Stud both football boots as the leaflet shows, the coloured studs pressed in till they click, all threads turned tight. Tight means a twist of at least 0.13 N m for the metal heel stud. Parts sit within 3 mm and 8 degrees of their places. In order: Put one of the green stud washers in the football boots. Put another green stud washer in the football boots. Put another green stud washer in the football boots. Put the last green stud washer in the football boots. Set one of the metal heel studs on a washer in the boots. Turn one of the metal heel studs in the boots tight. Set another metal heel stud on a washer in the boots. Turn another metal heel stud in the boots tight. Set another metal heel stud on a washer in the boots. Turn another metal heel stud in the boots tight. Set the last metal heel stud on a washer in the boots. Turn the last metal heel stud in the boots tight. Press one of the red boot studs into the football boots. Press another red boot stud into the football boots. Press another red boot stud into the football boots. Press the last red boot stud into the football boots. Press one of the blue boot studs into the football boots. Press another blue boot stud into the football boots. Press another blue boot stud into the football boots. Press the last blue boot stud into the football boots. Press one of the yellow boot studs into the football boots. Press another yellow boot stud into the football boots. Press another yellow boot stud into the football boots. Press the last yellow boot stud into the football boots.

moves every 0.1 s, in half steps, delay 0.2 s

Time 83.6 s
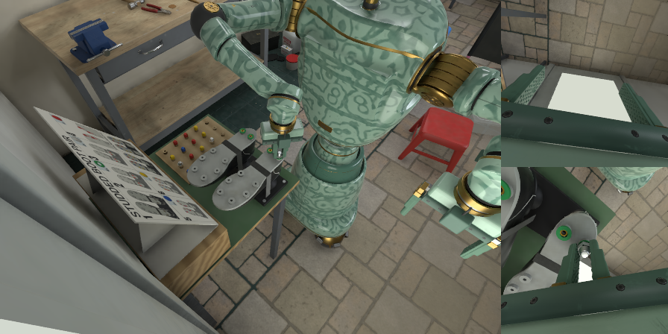C555 R518672382500600501600500504017e470594431 L586632304500600500569500428110e654596325

R502498499500600500500
R499498498500562500500
R499498498500520500500
hold
R499498498500500500500
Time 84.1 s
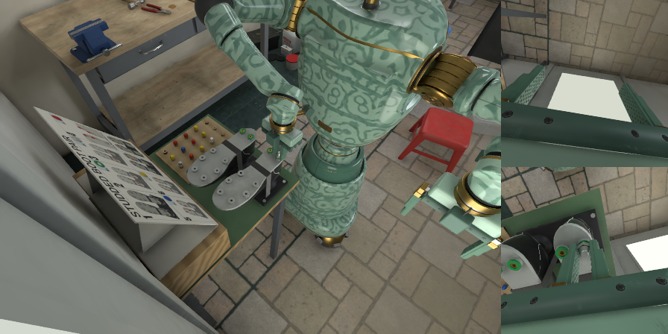C555 R518672382500600501568500426017e475584430 L586632304500600500569500428110e654596324

R499498498500500500510
R499498498500500500509
hold
R501498502500498500500
R501498502500490500500
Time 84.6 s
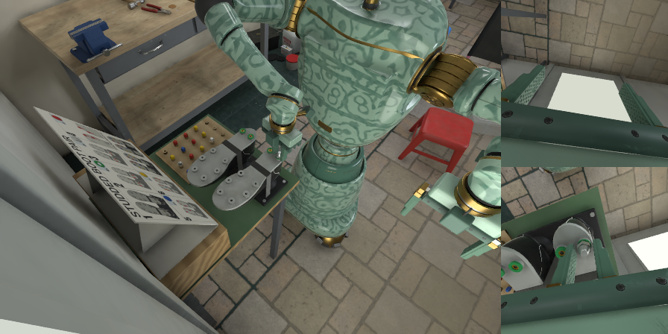C555 R518672382500600501566500425026e475584430 L586632304500600500569500428110e654596324

R501498502500454500500
R500498500500416500500
R500500503500396500500
R500500503500392500500
R501498502500392500500
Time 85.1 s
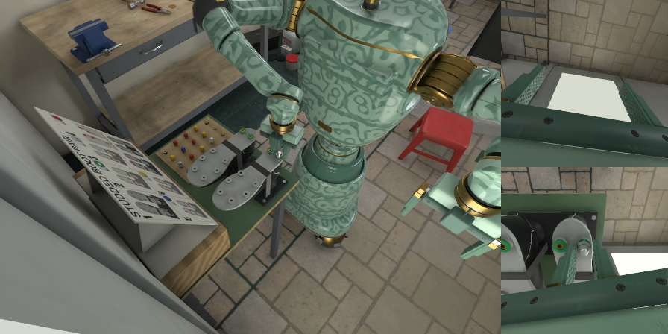C555 R518672382500600501591500459026e473588431 L586632304500600500569500428110e654596324

R500498500500392500500
R500498500498392501500
R500498500498392501500
R501498502500392500500e491544502
R501498502500392500500
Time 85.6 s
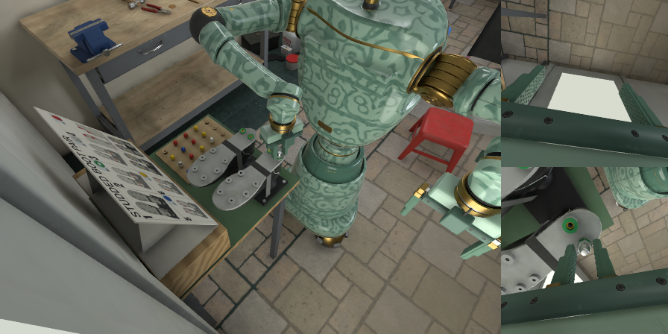C555 R518671382501600500583499556026e469598432 L586632304500600500569500428110e654596324

R500498500500394500500
R500498500500394500500
R501500502498394501500
R501500502498394501500
R501500502501392502500e502544499
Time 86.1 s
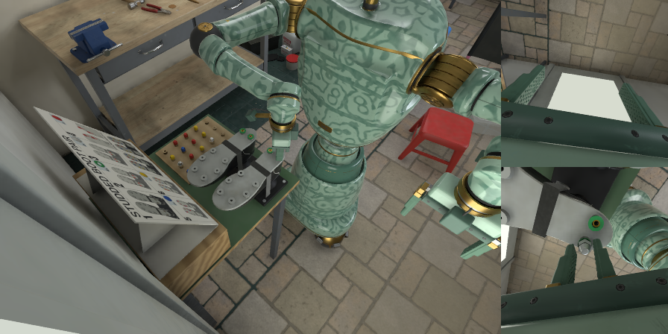C555 R519671382501600501498499600026e467609433 L586632304500600500569500428110e654596324

R501502502501392502500
R500502500500394500500
R500500500497394500500
R500500500498394501500
R501502502500392500500e508542501
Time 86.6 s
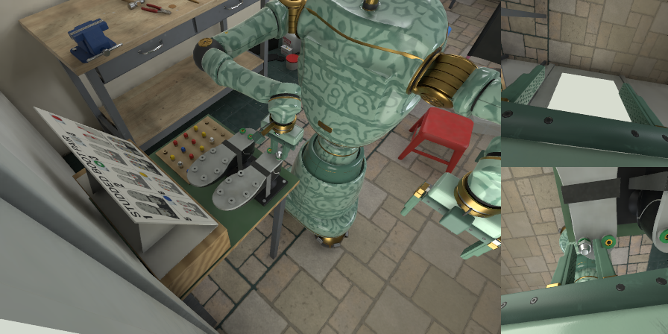C555 R519671382501600501414500551026e467620433 L586632304500600500569500428110e654596324

R501502502500392500500
R501502502500394500500
R500502500500394500500e512542499
R500502500500392500500
R501502502500392500500
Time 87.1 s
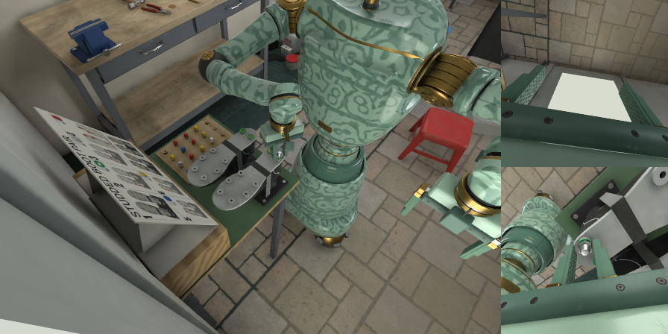C555 R519672382501600501411501455026e469630433 L586632304500600500569500428110e654596324

R501500502498398501500e517536500
R501500502500436500500
hold
R500500500500498500500
R500500500500500500474
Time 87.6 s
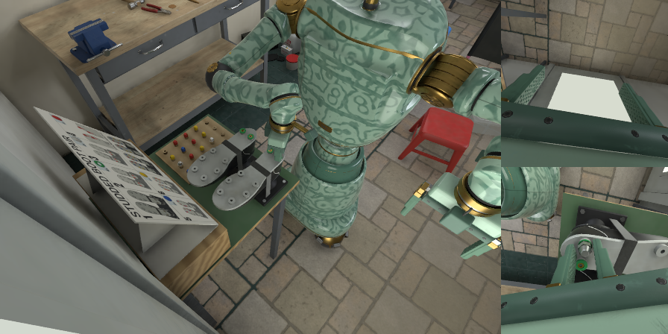C555 R519672382501600500469501405026e473640433 L586632304500600500569500428110e654596324

hold
hold
hold
R501498502498508501500
R501500502498546501500
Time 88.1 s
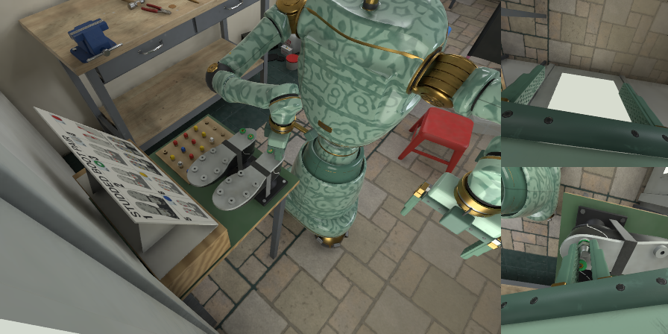C555 R519672382501600501470501405017e473640433 L586632304500600500569500428110e653596324

R501500502500586500500
R501500502500604500500e486466501
R501500502500608500500
R501500502502610499500
R501500502502610499500e489462498
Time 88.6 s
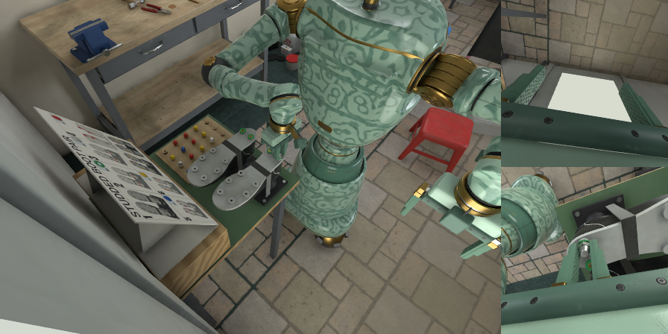C555 R519672382501600500420500441017e470635433 L586632304500600500569500428110e653596324

R501500502502608499500
R501498502500608500500
R501500502500608500500
R501500502500608500500e496464498
R501498502502608499500
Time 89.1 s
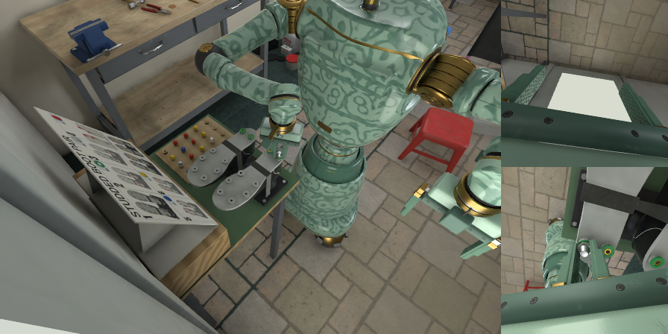C555 R519672382501600500407501537017e467624433 L586632304500600500569500428110e653596324

R501498502502606499500
R503498500500608500500
R503498500500606500500
R503498500500608500500e503466498
R503498500500608500500
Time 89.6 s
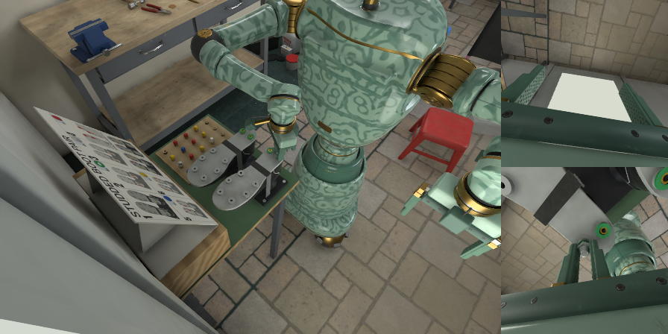C555 R518672382500600500481500598017e466613433 L586632304500600500569500428110e653596324

R503498500500608500500
R503498500500606500500
R503498500500606500500
R502498499500608500500
R502498499500608500500
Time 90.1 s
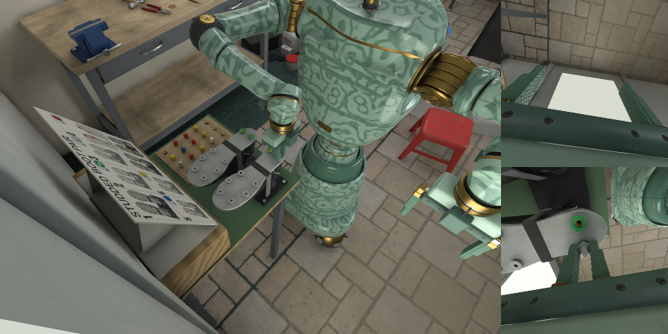C555 R518672382500600500573500568017e468603432 L586632304500600500569500428110e653596324

R502498499500606500500
R502498499499608498500
R502498499499608498500
R500498500500610500500e515466497
R500498500500604500500
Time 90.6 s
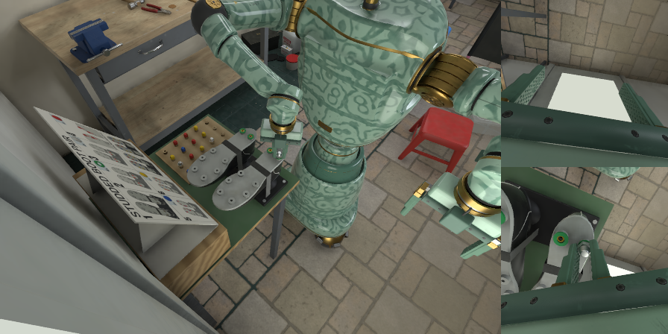C555 R518672382500600501597500476017e471592431 L586632304500600500569500428110e654596324

R500498500500566500500
hold
hold
hold
hold
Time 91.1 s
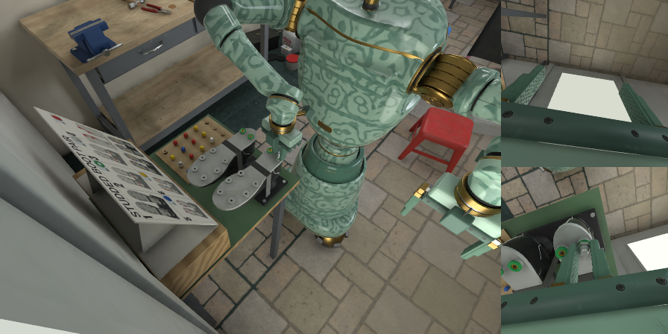C555 R518672382500600501567500426018e474586430 L586632304500600500569500428110e654596324

hold
R503496500
hold
hold
R503496500500502500510
R501496502500502500507
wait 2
R500492500
R501476502
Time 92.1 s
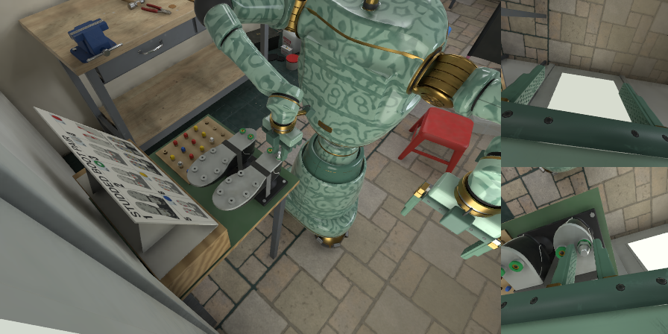C555 R519672382500600501567500425025e474585430 L586632304500600500569500428110e654596324

R501460502500492500500
R500450500500476500500
R500460500500450500500
R500480500500416500500
R501496502500396500500
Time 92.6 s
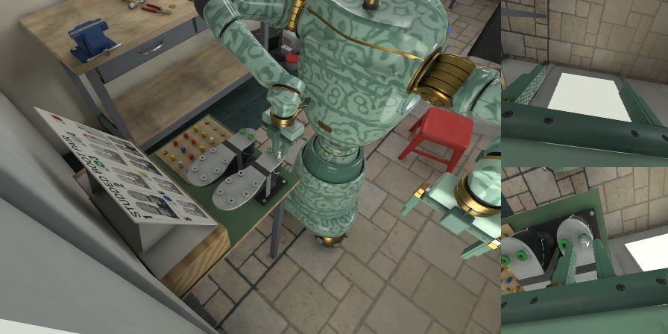C555 R518665382500600501572500431025e474582432 L586632304500600500569500428110e654596324

R501500502500390500500
R492498506500408500504
R479494515500438500500
R459492532500460500500
R437494549500466500500
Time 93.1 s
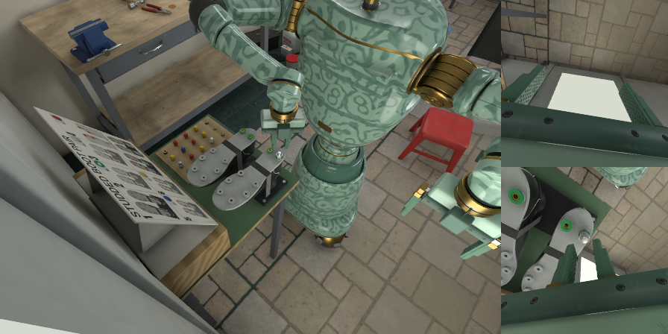C555 R518662382501600501599499510029e469590434 L586633304500600500569500428110e654596324

R421496558500468500500
R418500560501470502500
R418504560501468502500
R418506560501468502500
R416506562501468502500
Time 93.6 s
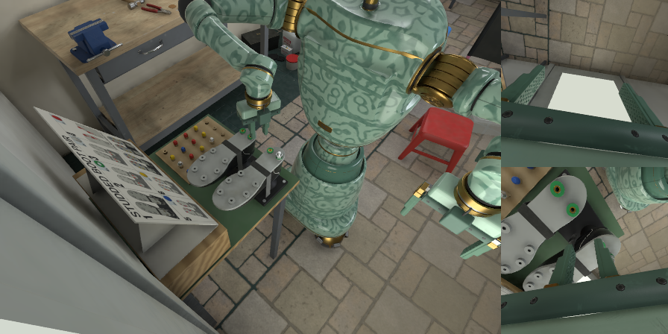C555 R501661394501600500590499543029e458595453 L586632304500600500569500428110e654596324

R415506563501468502500
R418514560500470500500
R423526557500470500500
R429544552501468502500
R444566541501468502500
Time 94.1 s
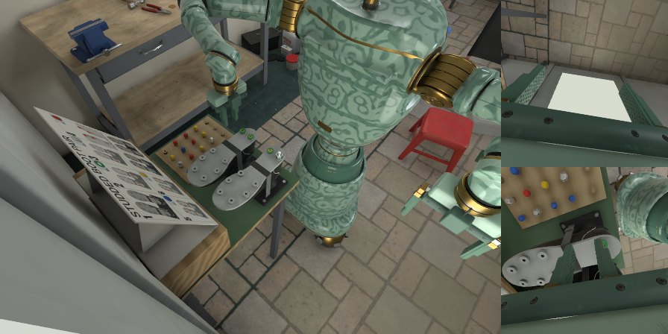C555 R479663410501600500573499568029e453603478 L586632304500600500569500428110e654596324

R455582533501468502500
R463590527501468502500
R469588522500468503500
R476580518498468501500
R483562515498468501500
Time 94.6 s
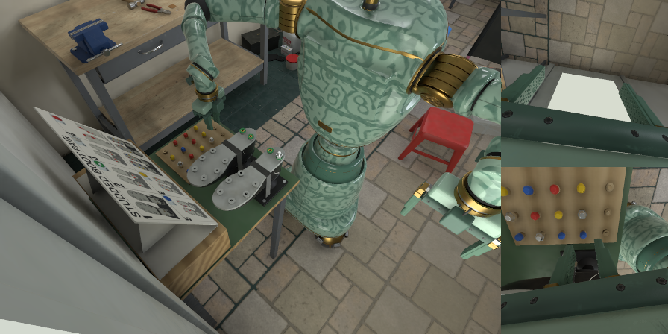C555 R464681420501600501549499587029e454616492 L586632304500600500569500428110e654596324

R490542507498468501500
R497520502498476501500
R500506500500488500500
hold
hold
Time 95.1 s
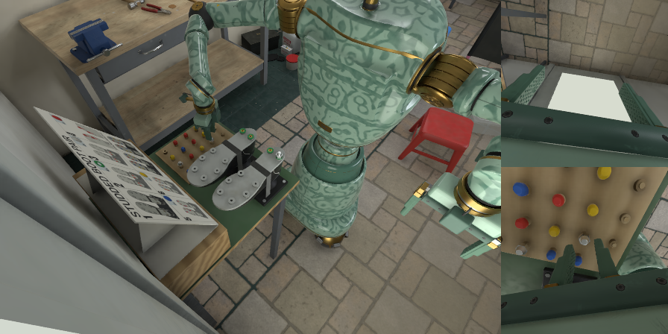C555 R460696423501600500523500597029e455623494 L586632304500600500569500428110e653596324

hold
R500518500
R500536500
R500534500
R501522502498502501500
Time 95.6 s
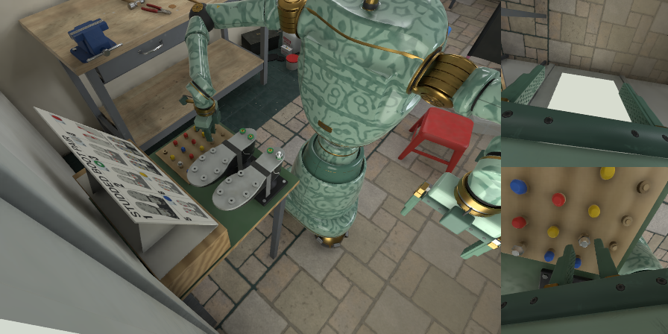C555 R460699423501600500522499598029e455624494 L586632304500600500569500428110e653596324

R501512502
R501508502
hold
hold
R500500500500500500471
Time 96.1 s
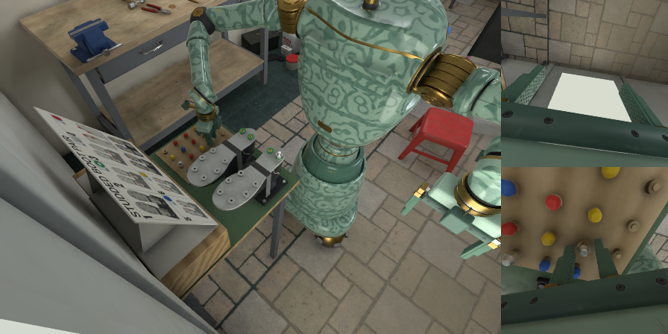C555 R460704423501600500523500597029e455627493 L586632304500600500569500428110e653596324

hold
hold
hold
R500496500
R500488500
R502474499
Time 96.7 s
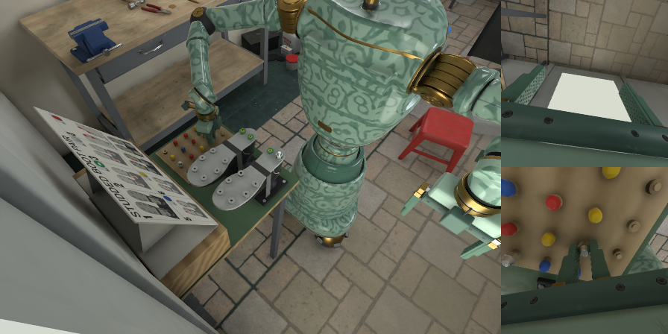C555 R460704423501600500523500597017e455627493 L586632304500600500569500428110e653596324

R506450498
R511426495500496500500
R519410489502484499500
R527402483502470499500
R533402478502462499500
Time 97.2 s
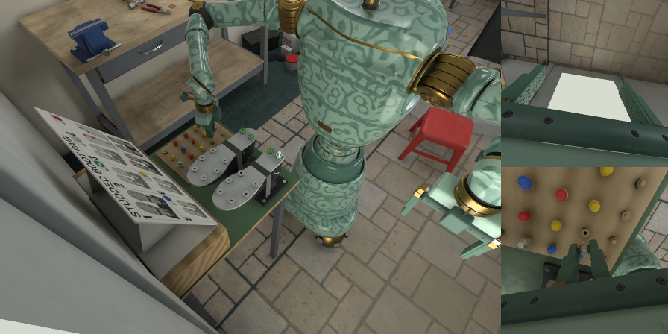C555 R461691422500600499520501598017e455623494 L586632304500600500569500428110e653596324

R538404474502460499500
R550414466500460500500
R561428458500460500500
R575452450502460499500
R583474444502462499500
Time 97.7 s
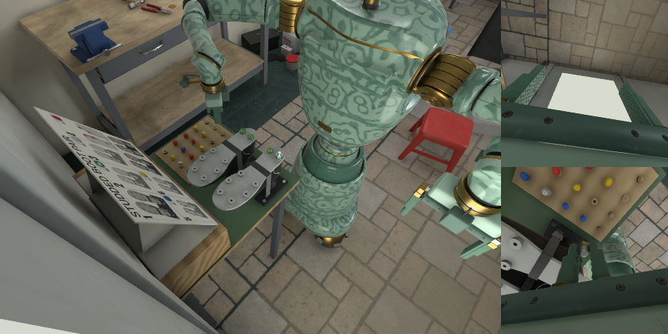C555 R472667415500600499486501599017e453613488 L586632304500600500569500428110e653596324

R585486440500462500500
R586490442499462498500
R588492441499462498500
R586494442497462500500
R580500446497462500500
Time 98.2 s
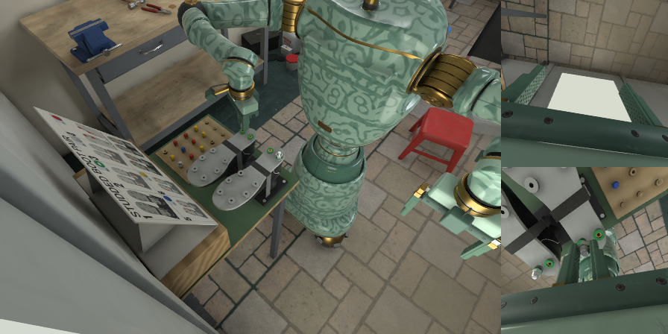C555 R494661400501600501452499588017e454608464 L586632304500600500569500428110e653596324

R566506454499462498500
R546508468500462500500
R527506480499458498500
R513502491499436498500
R504500499500414500500
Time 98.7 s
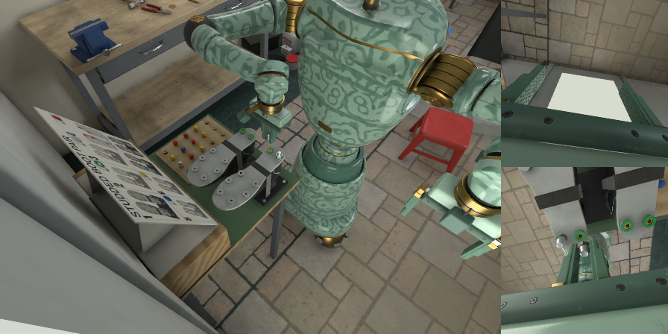C555 R511662389500600501424499565017e461609442 L586633304500600500569500428110e653596324

R500500503498404501500
R500500500500402500500
R500500500500402500500
R501500502500402500500e506542498
R501500502500402500500
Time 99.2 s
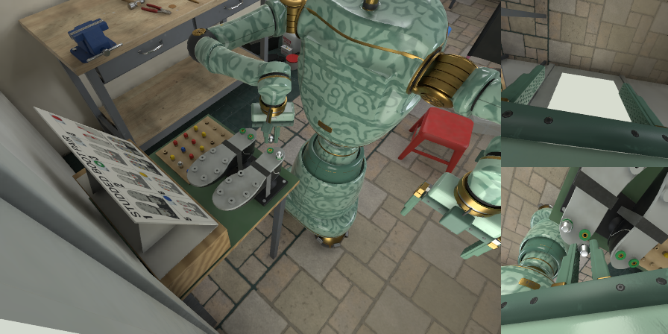C555 R512662388501600501401501488017e462617440 L586632304500600500569500428110e654596324

R501500502500410500500
R500500500500444500500
hold
hold
hold
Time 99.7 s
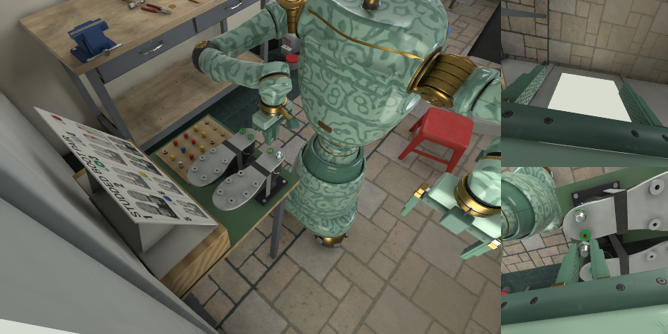C555 R512662388501600501433501426017e464626439 L586633304500600500569500428110e654596324

R500518503
R500536503
R500538503
R500528500
R500518500
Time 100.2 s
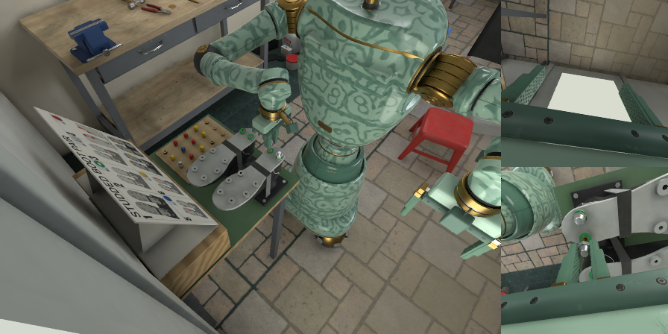C555 R512667388501600501433501426017e465629440 L586633304500600500569500428110e654596324

R501512502e504520502
R501512502
R500510500498506501500
R501506502500546500500
R501504502500588500500
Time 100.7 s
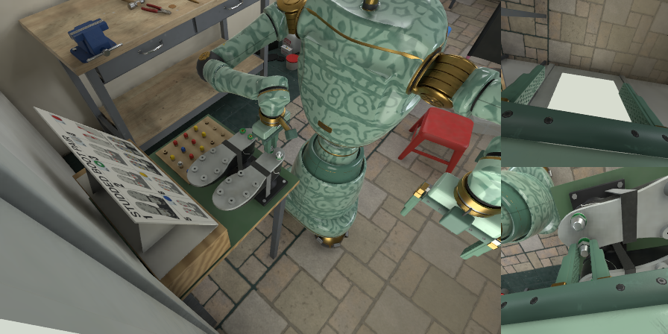C555 R512671388501600500432501427017e466635441 L586633304500600500569500428110e654596324

R501504502500608500500
R501504502500612500500e491466502
R501504502500614500500
R501504502500612500500
R501504502502614499500
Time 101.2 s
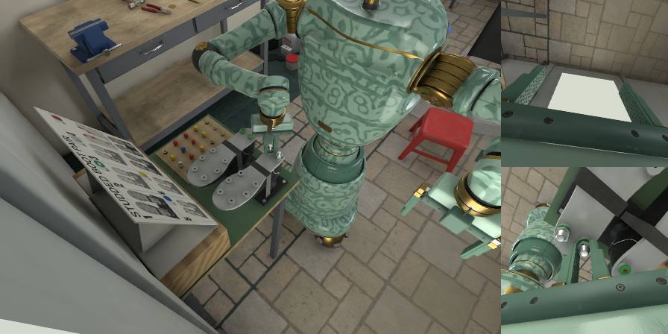C555 R512672388500600500400500501017e463628441 L586632304500600500569500428110e653596324

R503504500502612499500e496468498
R503504500500612500500
R503504500500612500500
R503504500499614498500
R503504500499612498500
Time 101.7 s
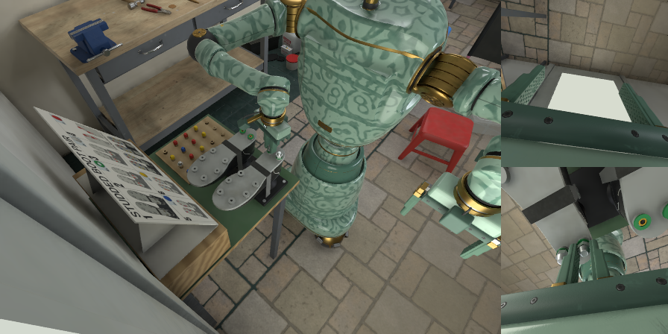C555 R512672388500600500451500587017e462618441 L586632304500600500569500428110e653596324

R503504500502612499500
R503504500502614499500e502470496
R503504500499612498500
R503504500499612498500
R503504500499614498500
